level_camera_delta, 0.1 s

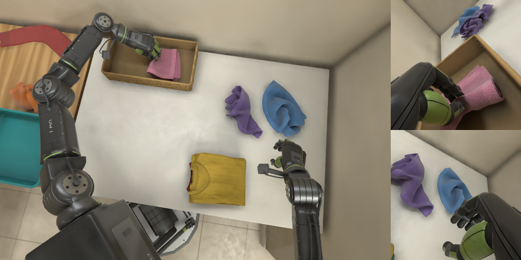R 276 745 57, -7 100 2, 38 0 93, 33, tips 15 23 124, 21 71 125, 4 71 125, -12 71 121, -27 73 109. L -176 827 470, 27 96 -2, -95 27 15, 2, tips 16 -40 124, 22 -57 127, 5 -56 126, -13 -49 123, -27 -50 110. Base. Camera 897, 0 98 19, 100 0 0

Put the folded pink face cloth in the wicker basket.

R500500500500500500501t500500500i500500500m500500500r499500500l500500500 L482505503501500504498t507456470i496531483m500515492r500501499l500500500 B500500500
